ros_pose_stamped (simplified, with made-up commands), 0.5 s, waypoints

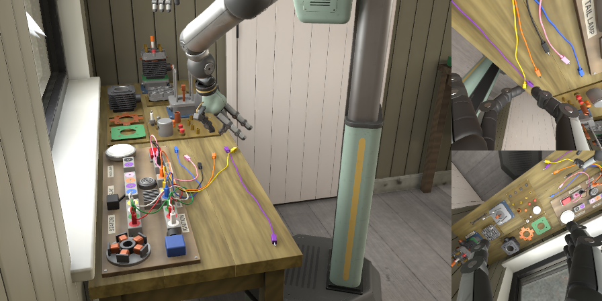R 546 39 454, 0 0 -100, 0 100 0, 126, tips 0 -75 145, 23 74 147, 0 74 147, -23 74 147. L 324 291 127, -7 -33 -94, 97 -22 0, 13, tips 0 17 145, 23 -103 129, 0 -15 147, -23 -102 130. Base. Camera -33 1587 686, 22 -88 -43, -97 -24 -1
right_pose: {position: {x: 0.5463, y: 0.0391, z: 0.4544}, orientation: {x: 0.000, y: -1.000, z: 0.001, w: 0.001}}
right_gripper: {position: 0.1261}
right_thumb: {thumb_x: 0.0000, thumb_y: -0.0753, thumb_z: 0.1451}
right_index: {index_x: 0.0230, index_y: 0.0736, index_z: 0.1467}
right_middle: {middle_x: 0.0000, middle_y: 0.0736, middle_z: 0.1467}
right_ring: {ring_x: -0.0230, ring_y: 0.0736, ring_z: 0.1467}
left_pose: {position: {x: 0.3244, y: 0.2909, z: 0.1267}, orientation: {x: 0.771, y: 0.613, z: -0.134, w: 0.108}}
left_gripper: {position: 0.0135}
left_thumb: {thumb_x: 0.0000, thumb_y: 0.0166, thumb_z: 0.1448}
left_index: {index_x: 0.0230, index_y: -0.1027, index_z: 0.1292}
left_middle: {middle_x: 0.0000, middle_y: -0.0145, middle_z: 0.1465}
left_ring: {ring_x: -0.0230, ring_y: -0.1021, ring_z: 0.1297}
base: {forward: 0.0000, left: 0.0000, turn_left: 0.000}

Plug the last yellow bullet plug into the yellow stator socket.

right_pose: {position: {x: 0.5462, y: 0.0393, z: 0.4543}, orientation: {x: 0.000, y: -1.000, z: 0.001, w: 0.001}}
left_pose: {position: {x: 0.3010, y: 0.1910, z: 0.0720}, orientation: {x: 0.771, y: 0.613, z: -0.135, w: 0.109}}
left_gripper: {position: 0.0140}
left_thumb: {thumb_x: 0.0000, thumb_y: 0.0173, thumb_z: 0.1454}
left_index: {index_x: 0.0230, index_y: -0.1029, index_z: 0.1292}
left_middle: {middle_x: 0.0000, middle_y: -0.0144, middle_z: 0.1465}
left_ring: {ring_x: -0.0230, ring_y: -0.1031, ring_z: 0.1291}
